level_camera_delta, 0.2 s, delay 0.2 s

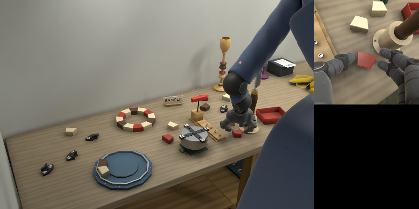R 361 851 1281, 15 83 54, 99 -15 -5, 52, tips 0 -37 176, 15 37 178, -15 36 178. Base. Camera 1717, 0 49 87, 100 0 0

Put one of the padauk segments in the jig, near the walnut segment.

R500515500500500500490t500507500i500494500m500493500 B500500500
